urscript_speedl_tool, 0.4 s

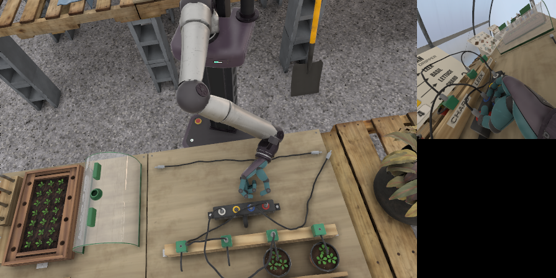R 63 902 264, 18 28 -94, -98 -1 -19, 12, tips 18 27 107, 18 66 108, 6 44 74, -10 41 66, -21 39 60. Base. Camera 958, -10 87 49, 99 11 0

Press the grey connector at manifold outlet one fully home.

speedl(in_tool([0.013, -0.028, 0.057, 0.00, -0.02, 0.01]), a=5)
rq_move(222)
set_thumb([0.000, 0.000, 0.000])
set_index([0.000, 0.000, 0.000])
set_middle([0.000, 0.000, 0.000])
set_ring([0.000, 0.000, 0.000])
set_little([0.000, 0.000, 0.000])
set_base([0.000, 0.000, 0.000])
